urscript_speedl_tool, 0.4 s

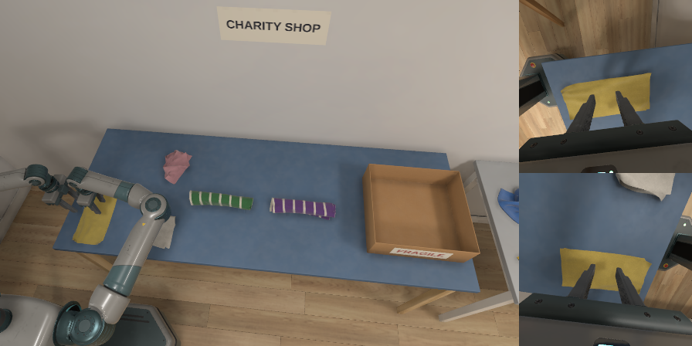R -759 1324 657, -12 99 1, -8 0 -100, 49. L -872 1325 665, 12 99 -1, 8 0 100, 49. Base. Camera 2245, -1 85 53, 100 2 0

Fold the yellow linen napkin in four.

speedl(in_tool([0.002, 0.002, 0.115, -0.01, 0.00, -0.02]), a=5) # right
rq_move(157) # right
speedl(in_tool([0.009, -0.003, 0.112, -0.01, -0.01, -0.02]), a=5) # left
rq_move(158) # left
set_base([0.000, 0.000, 0.000])
